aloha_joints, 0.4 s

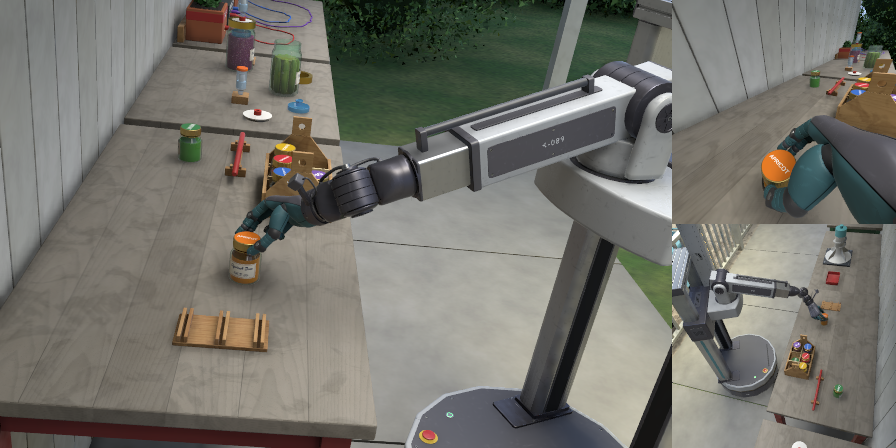R joints 5 73 75 -54 -47 133, 712 -164 878, 65 -5 -76, -8 -100 -1, 46, tips 15 16 122, 24 77 123, 7 77 123, -8 31 78, -18 32 70. Torso joints 683. Base. Camera 1139 926 1523, -43 -78 -45, -90 42 12
[0.081, 1.276, 0.075, -0.943, -0.828, 2.325, 0.49, 0.015, 0.016, 0.122, 0.024, 0.077, 0.123, 0.007, 0.077, 0.123, -0.008, 0.031, 0.078, -0.018, 0.032, 0.070, 0.683, 0.000, 0.000, 0.000]

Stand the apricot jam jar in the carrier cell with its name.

[0.084, 1.306, 0.072, -0.924, -0.850, 2.299, 0.29, 0.017, 0.038, 0.116, 0.023, 0.063, 0.121, 0.006, 0.063, 0.120, -0.008, 0.030, 0.072, -0.016, 0.031, 0.064, 0.683, 0.000, 0.000, 0.000]
